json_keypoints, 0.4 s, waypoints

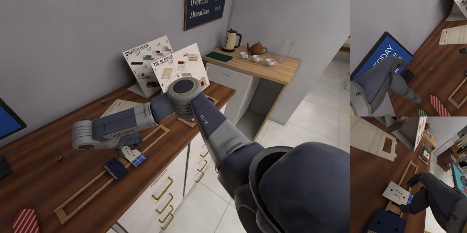R 521 -71 55, 0 0 -100, 33 -94 0, 63, tips 15 9 124, 23 86 125, 6 87 125, -10 41 65, -21 39 59. L 535 257 362, 0 0 -100, -100 0 0, 96, tips 15 12 123, 21 -106 124, 4 -106 125, -13 -107 122, -28 -104 102. Base. Head -31 43. Camera 106 -41 592, 62 -38 -68, -52 -86 0
{"right": {"points": [521.5, -70.4, 174.8, 507.6, -31.4, 54.7, 535.3, -109.7, 54.8], "thumb": [15.4, 8.7, 124.4], "index": [23.3, 86.2, 125.2], "middle": [6.1, 87.4, 125.2], "ring": [-10.3, 40.5, 65.4], "little": [-21.2, 39.3, 59.1]}, "left": {"points": [535.4, 257.1, 481.7, 477.0, 256.9, 361.9, 593.0, 257.0, 361.5], "thumb": [15.1, 12.0, 123.1], "index": [21.1, -105.7, 124.2], "middle": [4.0, -106.2, 125.3], "ring": [-12.5, -106.9, 121.5], "little": [-28.1, -104.4, 102.2]}, "base": [0.0, 0.0, 0.000], "head": [-0.541, 0.752]}

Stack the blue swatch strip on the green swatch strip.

{"right": {"points": [520.8, -70.8, 139.5, 506.9, -31.6, 19.5, 534.6, -110.1, 19.5], "thumb": [15.2, 9.2, 124.4], "index": [23.3, 84.6, 125.2], "middle": [6.1, 85.1, 125.2], "ring": [-10.3, 40.6, 66.4], "little": [-21.1, 39.3, 60.2]}, "left": {"points": [535.4, 257.0, 481.6, 477.2, 257.0, 361.7, 593.2, 257.0, 361.5]}, "base": [-0.1, -0.2, 0.000]}
